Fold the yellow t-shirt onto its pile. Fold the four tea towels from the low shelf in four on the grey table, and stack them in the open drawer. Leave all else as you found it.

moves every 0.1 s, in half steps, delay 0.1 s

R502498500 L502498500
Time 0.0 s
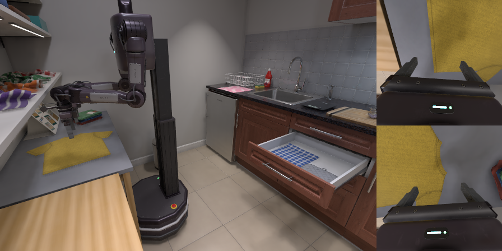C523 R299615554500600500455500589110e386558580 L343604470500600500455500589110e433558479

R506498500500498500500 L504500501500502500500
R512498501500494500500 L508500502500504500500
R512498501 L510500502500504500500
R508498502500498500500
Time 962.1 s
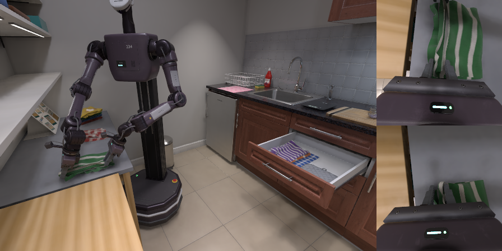C523 R344641430454588489454487588031e343556515 L386640454443580482454487588036e482573518

R506498493 L506498493
R507498489496500499500 L507498489498500500500
R507498487495500497500 L507498487497500497500
R510496484493500496500 L508496484493500496500
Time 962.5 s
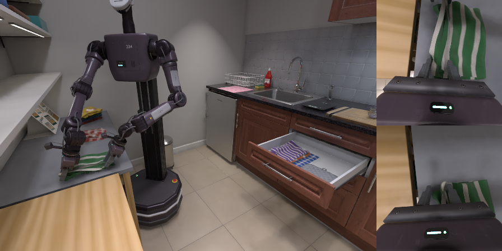C523 R345641427455588487454489588040e346555512 L387640451444580481454489588040e482572517

R511492480491500496500 L511494480491500496500
R513484481489500495500 L512488478491500496500
R510478484491500496500 L511482480491500496500
R506474491493500496500 L507474487491500496500
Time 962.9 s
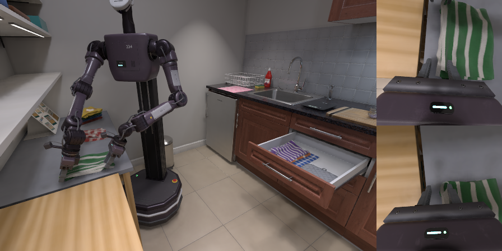C523 R348639422458589482454497589040e346554512 L390639446446581476454496589040e483571516

R503470497495500497500 L503470495493500496500
R500470506497500497500 L501470502
R499470512496500499500 L500472506498500500500
R498470516 L497472512498500500500
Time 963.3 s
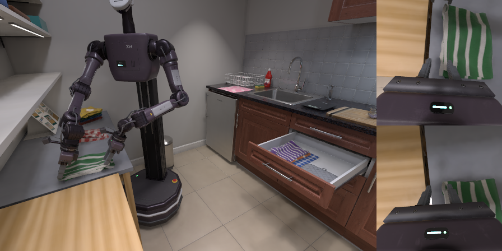C523 R349633422460589478454501589040e343556514 L391632445448581472454501589040e485571516

R497474522498500500500 L494472515497500497500
R496474526 L493474519
R495478528499500498500 L492476523
R494482523 L493480519498500500500
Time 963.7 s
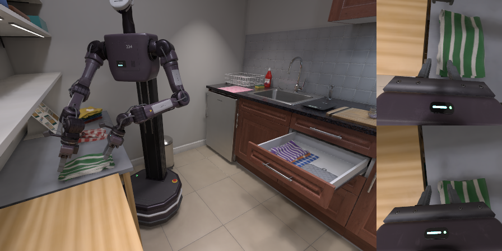C523 R348627426461589477453503588040e337559520 L389627448449581471454503589040e487571517

R495488519 L494486515e503496497
R499494510
R499498504
hold
